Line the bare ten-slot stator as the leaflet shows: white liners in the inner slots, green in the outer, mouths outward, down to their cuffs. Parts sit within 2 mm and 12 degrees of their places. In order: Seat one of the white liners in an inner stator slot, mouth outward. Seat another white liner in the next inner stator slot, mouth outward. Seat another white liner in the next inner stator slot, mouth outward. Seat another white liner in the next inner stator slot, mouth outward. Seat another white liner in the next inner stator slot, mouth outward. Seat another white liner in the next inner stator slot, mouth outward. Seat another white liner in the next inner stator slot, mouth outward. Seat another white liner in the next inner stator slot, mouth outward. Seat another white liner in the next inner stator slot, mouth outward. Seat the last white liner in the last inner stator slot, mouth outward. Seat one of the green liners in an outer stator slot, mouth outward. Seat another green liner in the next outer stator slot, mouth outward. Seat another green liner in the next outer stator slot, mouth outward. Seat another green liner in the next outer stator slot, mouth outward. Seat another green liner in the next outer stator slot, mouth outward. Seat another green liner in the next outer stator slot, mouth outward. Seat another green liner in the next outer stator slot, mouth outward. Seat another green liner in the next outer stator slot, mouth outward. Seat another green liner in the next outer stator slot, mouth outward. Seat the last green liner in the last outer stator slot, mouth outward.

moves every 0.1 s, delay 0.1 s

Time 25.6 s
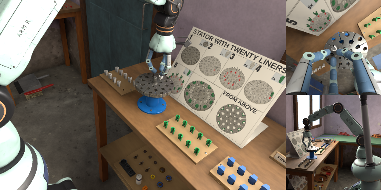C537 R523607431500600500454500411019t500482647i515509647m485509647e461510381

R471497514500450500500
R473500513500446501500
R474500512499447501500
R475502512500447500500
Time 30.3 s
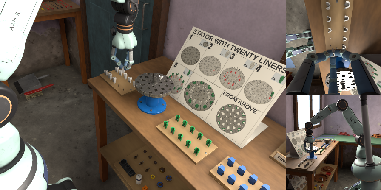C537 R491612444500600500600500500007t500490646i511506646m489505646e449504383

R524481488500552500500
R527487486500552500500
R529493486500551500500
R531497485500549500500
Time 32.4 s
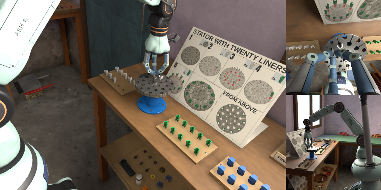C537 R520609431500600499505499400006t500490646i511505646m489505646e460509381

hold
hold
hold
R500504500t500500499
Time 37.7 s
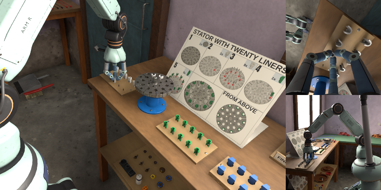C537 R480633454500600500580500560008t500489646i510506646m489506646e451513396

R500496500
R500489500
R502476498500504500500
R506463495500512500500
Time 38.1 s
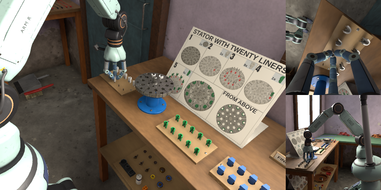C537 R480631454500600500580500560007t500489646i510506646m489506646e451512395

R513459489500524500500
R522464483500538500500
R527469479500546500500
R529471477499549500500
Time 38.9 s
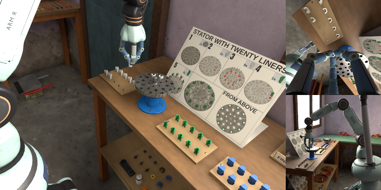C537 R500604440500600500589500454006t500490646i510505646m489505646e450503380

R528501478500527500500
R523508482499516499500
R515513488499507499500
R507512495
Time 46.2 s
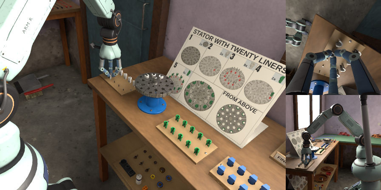C537 R474633461500600500581500559008t500488646i510506646m490506646e449515400

R502476498500502500500
R506464493500505500500
R514460484500512500500
R524464472500522500500
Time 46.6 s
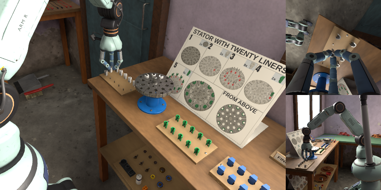C537 R476621459500600500584500554008t500488646i510506646m490506646e447511395

R531469465500528500500
R534470462499531500500
R534474461499532500500
R535480461500532500500
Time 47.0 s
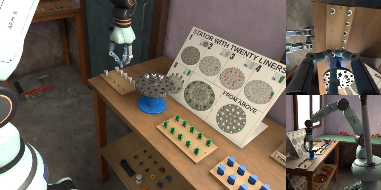C537 R490607445500600500599500515008t500488646i510506646m490506646e448503383

R535487461500528500500
R532494463499522500500
R527501469499515500500
R521509477499509500500
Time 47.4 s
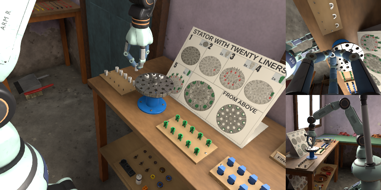C537 R505603429500600501597501476008t500488646i510506646m490506646e449501375

R513513486
R506513494
R501509498
R500504500500500499500
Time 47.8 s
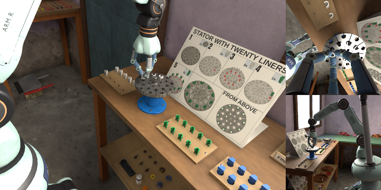C537 R510608424499600500596501471008t500488646i510506646m490506646e453502375

hold
hold
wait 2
R499501500500499500500
hold
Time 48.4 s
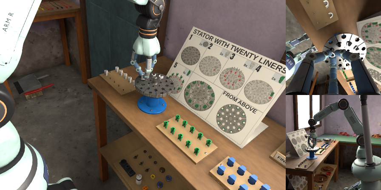C537 R510608424500600500596500471008t500488646i510506646m490506646e453502375

R499502500500499500500
R500503500
R500503500
R500503500
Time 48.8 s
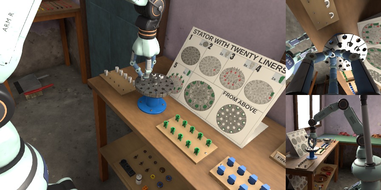C537 R510609424500600500596500473008t500488646i510506646m490506646e453502375

hold
hold
hold
R500504501t500502499
R500507501t500500499i499499499m501500499
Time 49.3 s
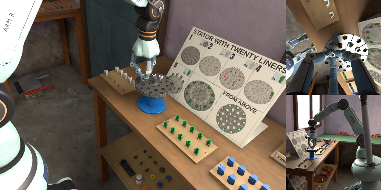C537 R510610424500600500596500472008t500488646i510506646m490506646e453503375

R500506500t500498500i502501500m498501500
R499502500t500497500i503502500m497502500
R498500501t500497501
R498500501i503501501
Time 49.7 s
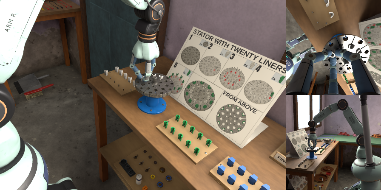C537 R510612424500600500596500472012t500486646i511507646m488507646e454503376

Ri503501501
hold
Ri503501501
hold
Ri504501501
hold
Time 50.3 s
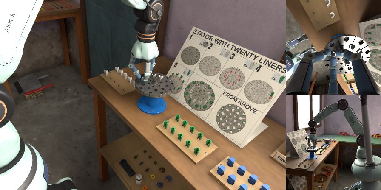C537 R509612424500600500596500472015t500484647i512508646m487508646e454503376

R500499501t500499500i506502501m498501500
R499492502
R496485506500499500500t500499500i506502502
R485483517500495500500i503501501
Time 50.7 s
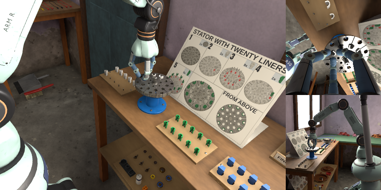C537 R509609425500600500596500473019t500483647i516509647m485508646e453503375

R474486530500490500500i499500500
R467495539500482500500i497499499
R465505542500475501500
R465514542500472501500
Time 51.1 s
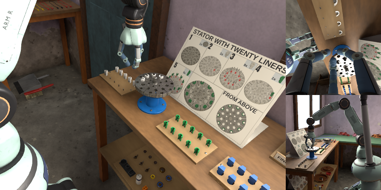C537 R496605438501600500600499494020t500483647i516509647m485509646e449501377

R465520542500470500500
R465521542500469500500
R465522541500470501500
R469522537501475501500
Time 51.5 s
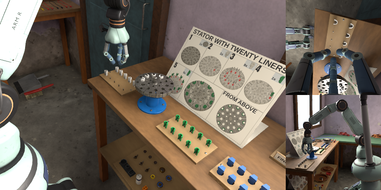C537 R480614456500600499592500538019t500483647i515509647m485509646e447506388

R473522532501481500500
R480523523501489500500
R488523514501495501500
R495519507
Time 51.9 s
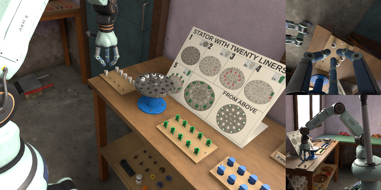C537 R470624468500600499580500559019t500483647i515509646m485509646e445513399

R498513502
R500506500
hold
hold
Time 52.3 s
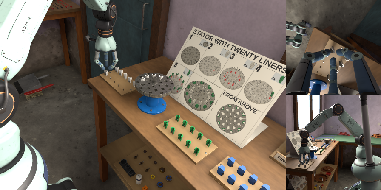C537 R469629469500600500580500560019t500483647i515509646m485509646e446516402

hold
hold
R500506500
R500512500
R500512500500501500500
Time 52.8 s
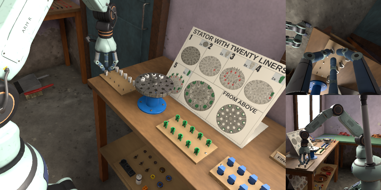C537 R469630469500600500580500560019t500483647i515509646m485509646e446516402

R500509500
R500505499
hold
hold
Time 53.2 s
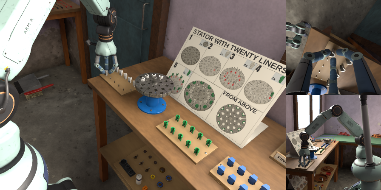C537 R469634469500600500580500559019t500483647i515509646m485509646e447518404

hold
Rt500505500i496498500m504498500
hold
Rt500505500i496498500
Rt500501500i499499500m501500500
Rt500504498i496497498m504498498
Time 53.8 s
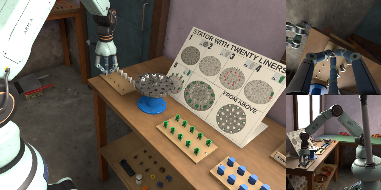C537 R469634469500600500580500559011t500487647i512507647m488507646e447518404

hold
Ri496498498
hold
hold
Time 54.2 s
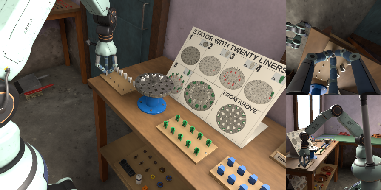C537 R469634469500600500580500559009t500489646i511506646m489507646e447518404

hold
R500495500
R500485500
R504473495500501500500
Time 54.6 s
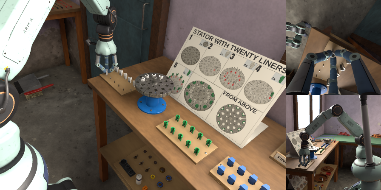C537 R469632469500600500580500559009t500489646i511507646m489507646e447517404

R511462486500502500500
R520460473500504500500
R529466461499507500500
R534472455499509500500
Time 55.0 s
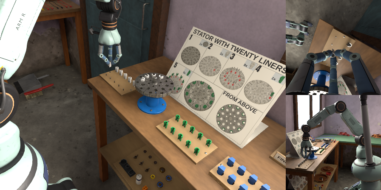C537 R476616460500600501583500555009t500489646i511507646m489507646e446509394

R535474453499509500500
R536476452499510500500
R537480450499510500500
R536487452499509500500
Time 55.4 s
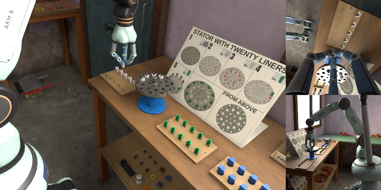C537 R492605440499600500590500543009t500489646i511507646m489507646e447502380

R536493452499508499500
R532501457499506499500
R526507465
R517512478499501500500
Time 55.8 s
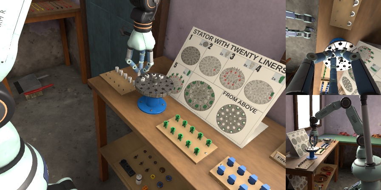C537 R507603421500600501594500533009t500489646i511507646m489507646e449499372

R508513490
R502510497
R500505499
hold
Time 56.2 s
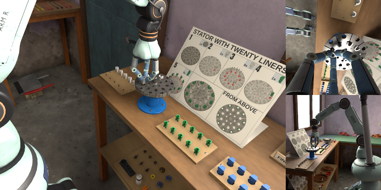C537 R510608417499600500594501533009t500489646i511507646m489507646e451500371

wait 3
R500501501
hold
R500502500
R500504500
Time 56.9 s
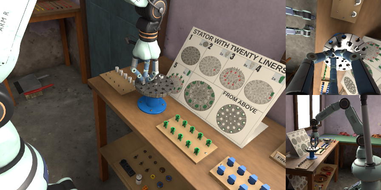C537 R510608417500600500594500533009t500489646i511507646m489507646e452501372

R500504500
R499503500
hold
R500501500
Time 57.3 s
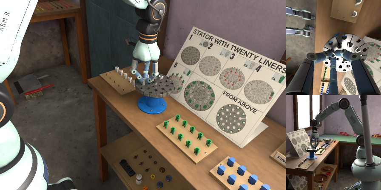C537 R510610417500600500594500533009t500489646i511507646m489507646e452501372

hold
hold
hold
R500503500t500501500i498499499m502499499
R499506500t500501500i499500500m501500500
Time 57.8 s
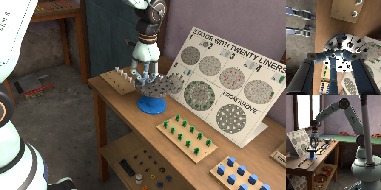C537 R510610417500600500594500533009t500489646i511507646m489507646e452501372

R499505500t500498500i502501500m498501500
R499502499
R498501499
R498500500
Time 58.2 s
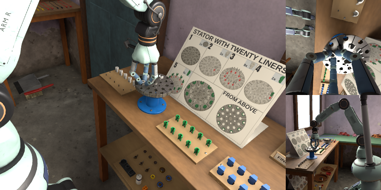C537 R509612417500600500594500533012t500487646i512507646m487507646e453501373

R499500500m501500500
hold
Ri502500501
hold
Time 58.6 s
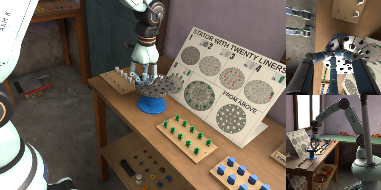C537 R509612417500600500594500533012t500487646i512507646m488508646e452501372

Ri502501501
hold
R500499501t500498500i504502501m498501500
R499491503i505502501
R498483510
R495483528500496500500t500498500i502501500m499500500
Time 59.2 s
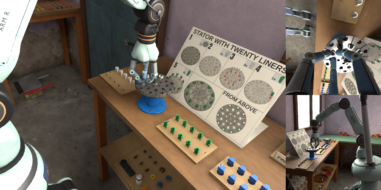C537 R509609418500600500595500533016t500485646i515509647m486508646e452501372

R492487547500492500500t500498500i499500500
R491496558500488500500m499500500
R491507558500486500500
R493527544501486500500
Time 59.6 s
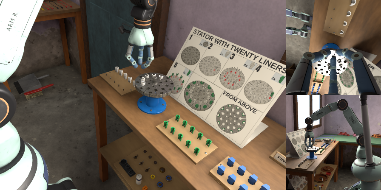C537 R505605438500600499589500546018t500483646i515509647m486508646e452504379

R496544526501487500500
R498545512501491500500
R499538505501495500500
R499528502
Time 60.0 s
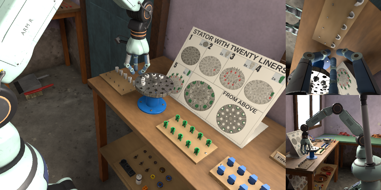C537 R503622449500600499581500559018t500483646i515509647m485508646e457513390

R500517500
R500508499
hold
hold
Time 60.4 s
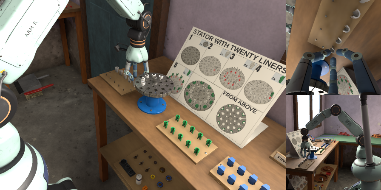C537 R503629449500600500580500560018t500483646i515509647m485508646e459516393

hold
hold
R500506500
R499512501
R499512501
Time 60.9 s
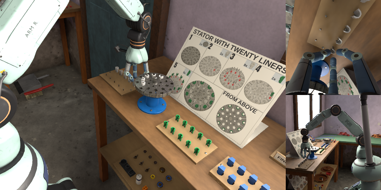C537 R503630449500600500580500560018t500483646i515509647m485508646e460516393

R500509500
hold
R500501500
hold
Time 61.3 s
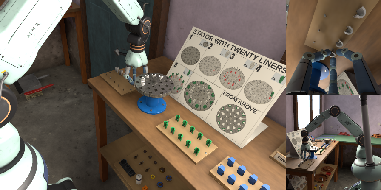C537 R502634449500600500580500560018t500483646i515509647m485508646e461518395

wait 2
Rt500504501i496497500m503498501
hold
Rt500505500i495497500m504498500
Rt500502499i497499499
Rt500504498i495497497m505497497
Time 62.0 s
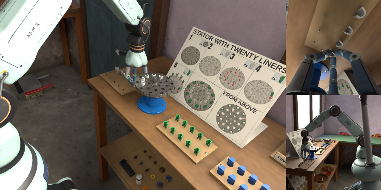C537 R502634449500600500580500560011t500487647i512507647m488507647e460518395

hold
Ri496497498
Ri497498499
Ri496498499
